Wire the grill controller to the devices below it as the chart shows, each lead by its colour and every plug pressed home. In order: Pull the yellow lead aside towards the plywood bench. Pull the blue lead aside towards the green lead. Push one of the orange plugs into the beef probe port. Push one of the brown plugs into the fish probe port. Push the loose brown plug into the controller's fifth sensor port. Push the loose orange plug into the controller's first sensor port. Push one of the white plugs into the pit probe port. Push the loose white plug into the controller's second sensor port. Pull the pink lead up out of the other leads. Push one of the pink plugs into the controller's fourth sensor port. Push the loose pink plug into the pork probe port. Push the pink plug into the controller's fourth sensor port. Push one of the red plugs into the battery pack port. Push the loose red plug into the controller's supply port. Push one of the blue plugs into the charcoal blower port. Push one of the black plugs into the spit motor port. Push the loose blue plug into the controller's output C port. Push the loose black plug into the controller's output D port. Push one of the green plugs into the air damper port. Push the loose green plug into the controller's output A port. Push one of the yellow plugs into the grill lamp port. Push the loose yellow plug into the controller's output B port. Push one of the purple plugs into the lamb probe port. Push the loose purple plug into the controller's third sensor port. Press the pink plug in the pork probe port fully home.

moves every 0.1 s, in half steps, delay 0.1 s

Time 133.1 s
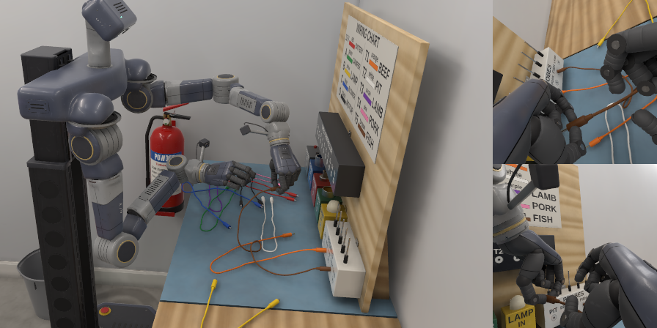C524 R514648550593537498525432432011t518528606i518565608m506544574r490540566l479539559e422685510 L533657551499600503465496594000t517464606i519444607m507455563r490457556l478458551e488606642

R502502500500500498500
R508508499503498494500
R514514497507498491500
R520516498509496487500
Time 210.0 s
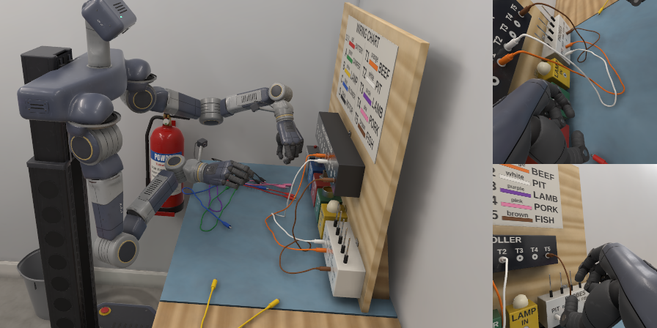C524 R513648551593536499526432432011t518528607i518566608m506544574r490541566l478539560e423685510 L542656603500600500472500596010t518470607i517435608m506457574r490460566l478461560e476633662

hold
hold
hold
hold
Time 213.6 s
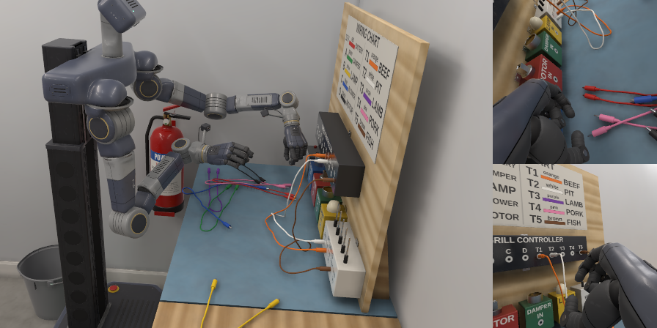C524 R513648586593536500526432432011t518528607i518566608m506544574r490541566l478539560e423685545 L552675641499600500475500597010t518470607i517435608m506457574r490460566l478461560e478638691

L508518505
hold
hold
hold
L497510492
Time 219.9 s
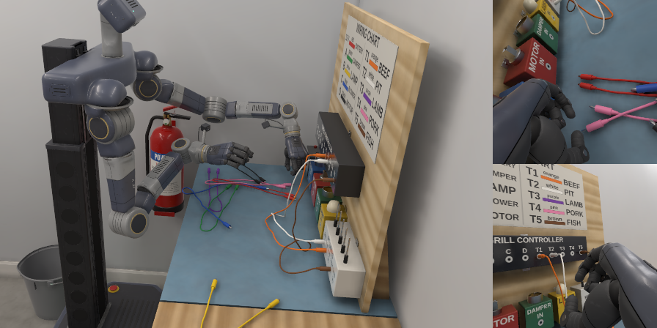C524 R513648586593536500526432432011t518528607i518566608m506544574r490541566l478539560e423685545 L553687641499600501469499595009t518470606i518436607m506457574r490460566l479461559e476643689

L497542494
L496534498
L498524500
L498516500
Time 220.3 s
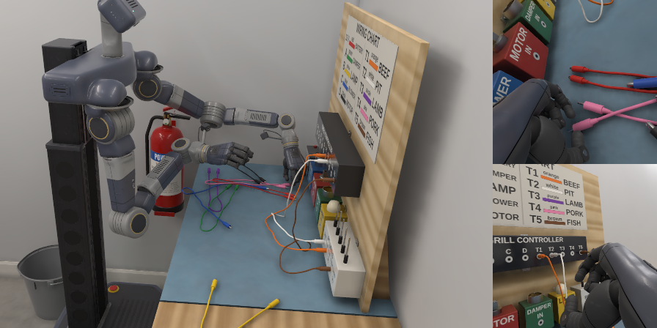C524 R513648586593536500526432432011t518528607i518566608m506544574r490541566l478539560e423685545 L553695639499600500467499594009t518470606i518436607m506457574r490460566l479461559e475646688

L498510500
L498504500
hold
Lt500496500i500503500
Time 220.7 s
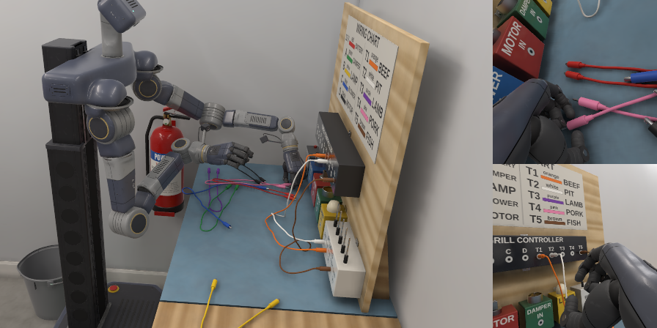C524 R513648586593536500526432432011t518528607i518566608m506544574r490541566l478539560e423685545 L553698640499600500467499594009t518470606i518436607m506457574r490460566l479461559e475647687

Lt500495500i500504500
Li500504500
Li500504500
Lt500499500i500504500
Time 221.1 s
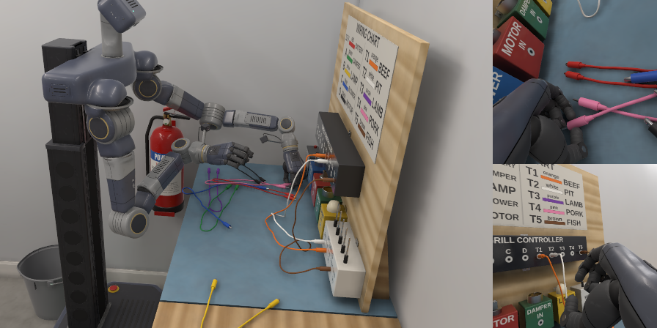C524 R513648586593536500526432432011t518528607i518566608m506544574r490541566l478539560e423685545 L553698639499600500467499594003t518466606i518440607m506457574r490460566l479461559e475647687

Lt500498500i500502500
L498500500t501497498i501504498m500500499r500500499l500500499
Lt501491494i502510494m500500497r500500497l500500497
Lt502486491i503514491l501500497
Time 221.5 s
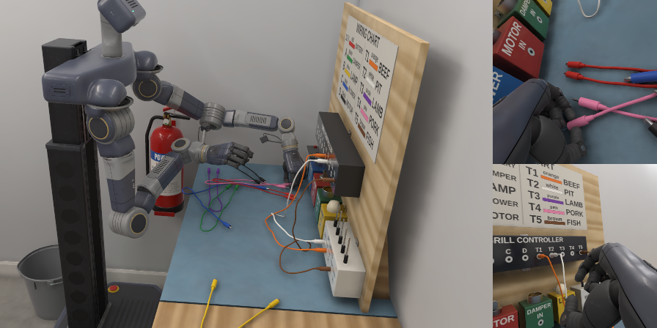C524 R513648586593536500526432432011t518528607i518566608m506544574r490541566l478539560e423685545 L553698640499600500467499594001t518465606i519442607m506457574r490460566l478461559e475647687

Lm500500497r500500497
Lt501486493i503514492m500500497r500500497l501499498
Lm500500497l501499498
Lm500500497r500500497l500500498
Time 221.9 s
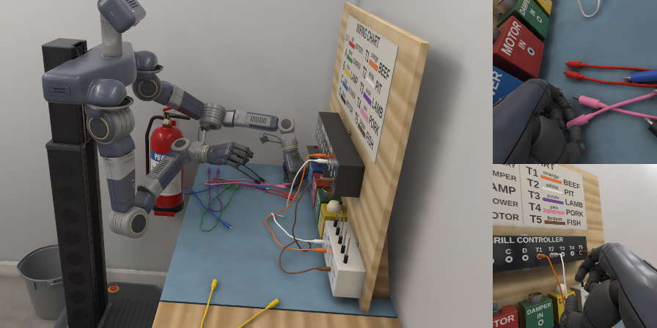C524 R513648586593536500526432432011t518528607i518566608m506544574r490541566l478539560e423685545 L553698640499600500467499594000t518463604i519443607m506457569r490460562l479460555e475647687

Lm500500497l500500498
Lm500500497r500499497l500500498
hold
Lm500499497r500499498l500499498
Le499508490
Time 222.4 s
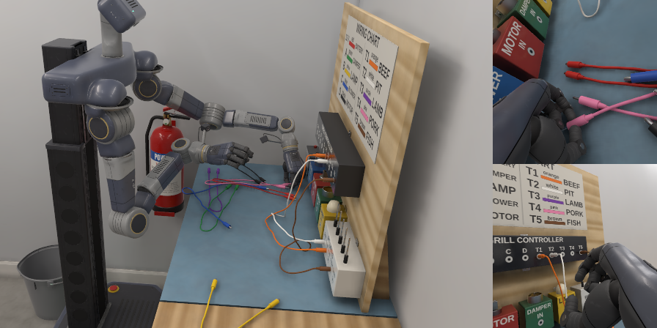C524 R513648586593536500526432432011t518528607i518566608m506544574r490541566l478539560e423685545 L553698640499600500467499594000t518463605i519443607m507457565r490459558l479460553e475647687

Le499514484
L494492497i503515491m500499499r500499499l500499499
L490478499
L486462501
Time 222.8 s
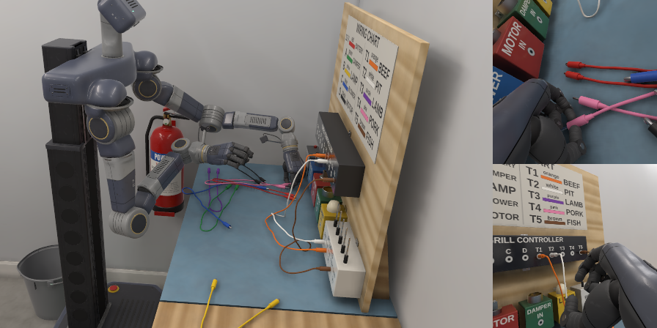C524 R513648586593536500526432432011t518528607i518566608m506544574r490541566l478539560e423685545 L553697639499600500467500594000t518463605i519443607m507455563r490459557l478459551e474649686

L482450500r499499499
L478436500
L472422499
L468412501
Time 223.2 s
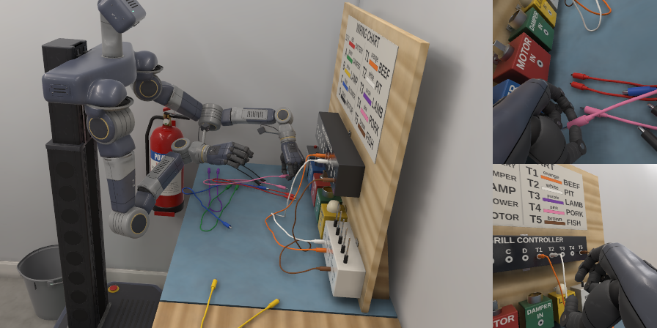C524 R513648586593536500526432432011t518528607i518566608m506544574r490541566l478539560e423685545 L550687640500600501467499594000t518463605i519443607m507455563r490457556l478458551e473649689

L464404501
L462400500
L462400500
L462400500502498500500e508452527
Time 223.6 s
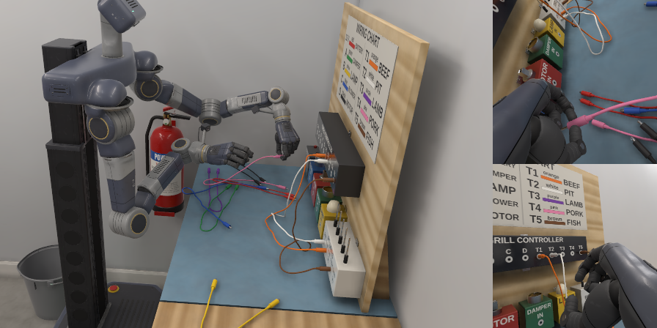C524 R513648586593536500526432432011t518528607i518566608m506544574r490541566l478539560e423685545 L541664640500600500467500594000t518463605i519443607m507455563r490457556l478458551e473643695

L462402500e510444527
L460402500
L462400500500500502500
L464400501
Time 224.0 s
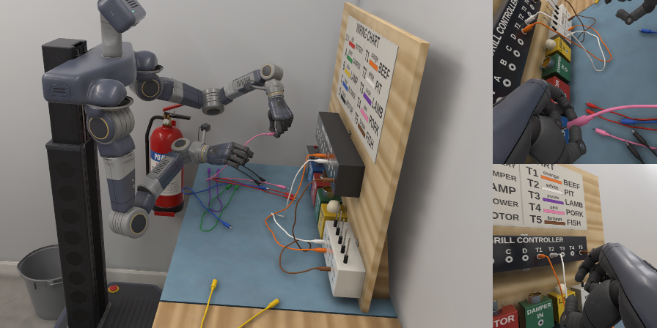C524 R513648586593536500526432432011t518528607i518566608m506544574r490541566l478539560e423685545 L534645641500600501466499594000t518463605i519443607m507455563r490457556l478458551e474635699

L464400499502500502500
L464400501e514434501
L466398501e505422511
L468398501500498500500e503418508
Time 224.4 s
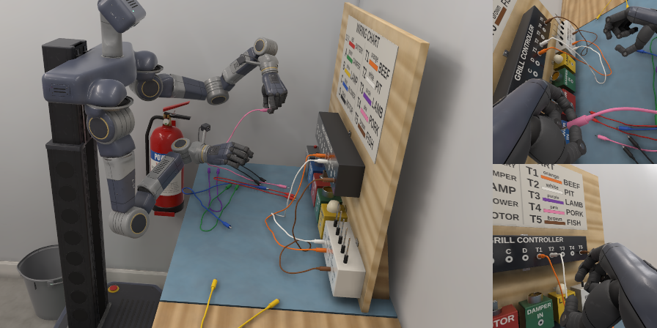C524 R513648586593536500526432432011t518528607i518566608m506544574r490541566l478539560e423685545 L527623641499600502466498594000t518463605i519443607m507455563r490457556l478458551e477623700

L470398501e507428493
L474400500e507428485
L478404498502500502500e506428478
L482414498e502432478
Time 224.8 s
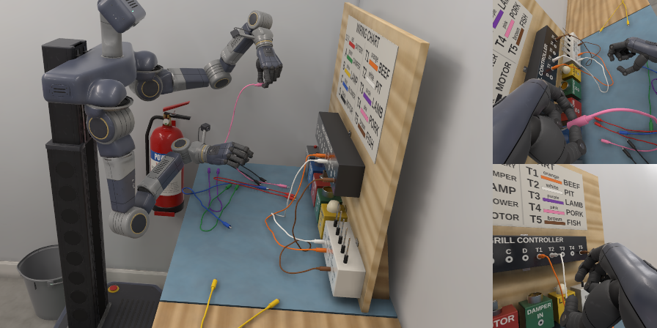C524 R513648586593536500526432432011t518528607i518566608m506544574r490541566l478539560e423685545 L521601642500600502465498594000t518463605i519443607m507455563r490457556l478458551e478606700

L486426499502498500500
L492442499t503487493i503515490
L496456500e509474471
L496472500e510490475
